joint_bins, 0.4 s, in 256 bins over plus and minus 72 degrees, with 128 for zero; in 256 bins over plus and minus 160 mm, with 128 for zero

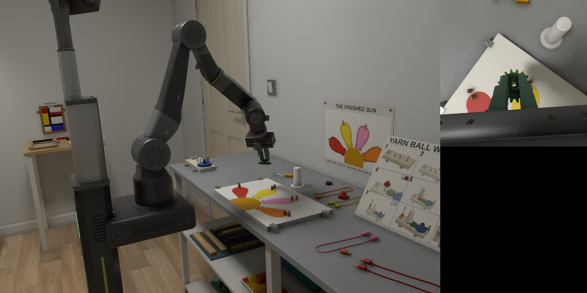R joints -2 31 99 30 32 119, 541 22 150, 34 27 -90, 65 -76 2, 14. Torso joints 472. Base. Camera -235 -1289 551, 39 89 -22, 91 -41 -6

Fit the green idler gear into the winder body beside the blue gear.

107 128 128 128 128 133 0 128 128 128 128
